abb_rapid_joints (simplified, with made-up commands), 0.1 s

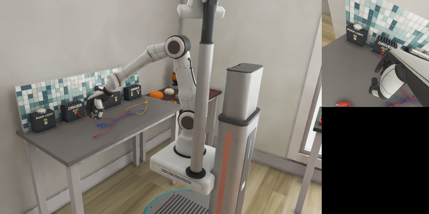R joints -11 9 116 4 20 7, 635 165 61, -1 25 -97, 100 -6 -3, 9, tips 24 45 154, 25 88 156, 9 61 105, -14 57 94, -31 56 84. Torso joints 327. Base. Camera -439 947 615, 55 -76 -35, -80 -60 2
MoveAbsJ [-11.1,8.6,116.3,4.2,20.0,6.6], v10, fine, tool0;
g_MoveTo 8.5;
Set_thumb [24.0,44.8,154.4];
Set_index [24.9,88.0,156.4];
Set_middle [8.8,61.2,105.0];
Set_ring [-13.9,57.0,93.6];
Set_little [-30.6,55.7,84.2];
Set_torso [327.1];
Set_base [0.0,0.0,0.0];

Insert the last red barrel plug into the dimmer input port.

MoveAbsJ [-9.5,6.7,119.3,22.2,22.6,-18.5], v800, fine, tool0;
g_MoveTo 7.9;
Set_thumb [23.9,45.3,154.7];
Set_index [24.6,87.8,156.3];
Set_middle [8.7,61.4,105.4];
Set_ring [-13.9,57.0,93.7];
Set_little [-29.8,55.9,83.4];
Set_base [0.2,0.0,0.0];
